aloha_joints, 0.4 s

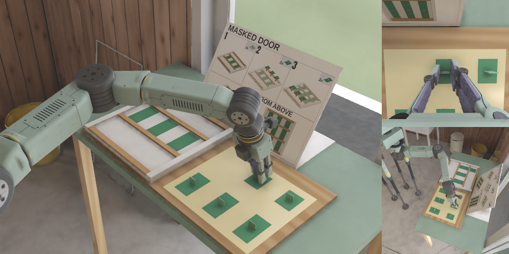R joints -33 98 91 82 98 81 -63, 881 -71 38, 31 6 -95, 22 -98 1, 23. Torso joints 618. Camera 273 -821 854, 39 72 -58, 88 -48 -1
[-0.574, 1.715, 1.592, 1.435, 1.704, 1.415, -1.103, 0.19, 0.618]

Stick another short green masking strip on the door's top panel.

[-0.567, 1.712, 1.602, 1.429, 1.711, 1.418, -1.111, 0.19, 0.617]
